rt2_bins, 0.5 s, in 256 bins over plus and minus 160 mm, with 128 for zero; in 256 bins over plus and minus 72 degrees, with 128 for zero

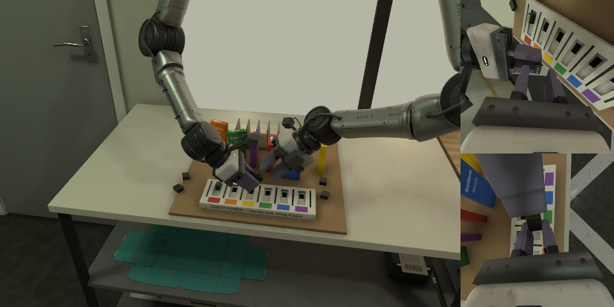R 206 -14 94, -41 58 -71, 82 57 0, 19. L 180 24 132, 40 -58 -71, -40 58 -71, 29. Base. Camera 888 405 692, -69 -49 -54, -57 82 -1

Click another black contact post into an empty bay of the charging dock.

0 128 128 128 128 128 128 255 134 120 117 128 128 128 176 128 128 128
